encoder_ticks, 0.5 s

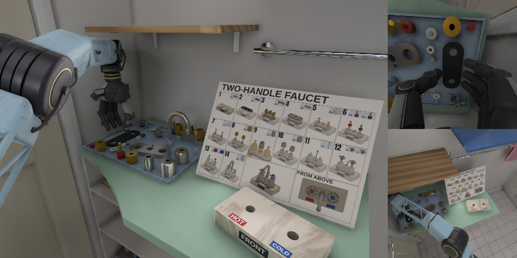R joints -9 40 37 62 -23 85 -53, 758 371 891, 0 0 -100, -7 100 0, 47, tips 0 -36 176, 30 34 178, 0 34 178, -30 34 178. Torso joints 172. Camera 249 -393 1250, 72 56 -40, 61 -79 -1
1948,2504,2472,2753,1787,3013,1450,47,0,-36,176,30,34,178,0,34,178,-30,34,178,172

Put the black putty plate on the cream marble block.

1943,2512,2471,2740,1783,3018,1444,48,0,-37,176,30,35,178,0,35,178,-30,35,178,172
